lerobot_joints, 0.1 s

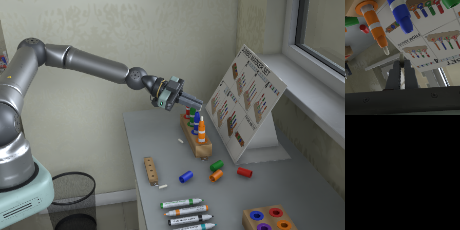R joints -57 78 -80 112 -139 -6 -117, 627 -148 170, 51 -80 -31, 85 41 33, 6. Torso joints 459. Base. Camera -209 -1051 763, 56 69 -46, 77 -64 -2
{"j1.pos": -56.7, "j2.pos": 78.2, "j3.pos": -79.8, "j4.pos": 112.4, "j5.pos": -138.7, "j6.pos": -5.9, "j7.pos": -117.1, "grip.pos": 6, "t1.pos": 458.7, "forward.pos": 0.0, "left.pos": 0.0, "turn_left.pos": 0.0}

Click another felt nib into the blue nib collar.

{"j1.pos": -60.6, "j2.pos": 94.9, "j3.pos": -85.8, "j4.pos": 110.0, "j5.pos": -140.3, "j6.pos": -10.2, "j7.pos": -115.5, "grip.pos": 0, "t1.pos": 458.8, "forward.pos": -0.1, "left.pos": 0.1, "turn_left.pos": 0.0}
